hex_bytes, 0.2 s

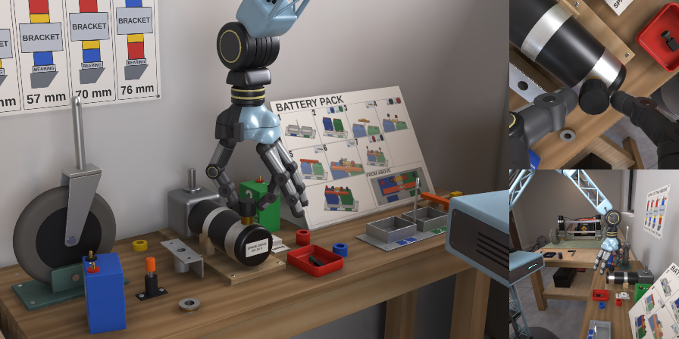R -11 382 1115, 0 100 0, 97 0 -26, 33, tips 0 -29 175, 30 97 176, 0 27 178, -30 101 174. Camera 1286, 0 28 96, 100 -1 0

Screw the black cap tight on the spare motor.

7F78026658008007FFA4C80079A7FA8008C77778008537FA80086A7B7
